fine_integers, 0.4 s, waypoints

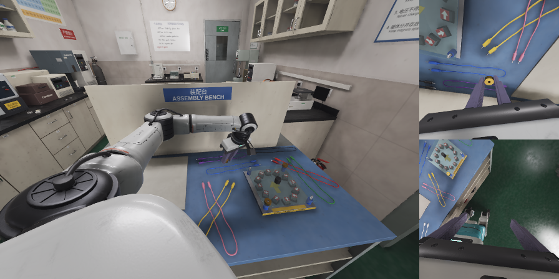R 336 -164 525, 0 0 -100, 0 -100 0, 128. L 513 460 116, 3 37 -93, -100 8 0, 27. Base. Head 54 32. Camera 123 72 575, 50 68 -53, 81 -59 0
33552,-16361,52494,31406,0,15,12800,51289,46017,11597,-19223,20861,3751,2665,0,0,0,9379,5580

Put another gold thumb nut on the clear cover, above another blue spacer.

33513,-16370,52497,31417,1,1,12800,59436,39045,11355,-18604,21192,3575,0,-3,-1,2,9372,5581
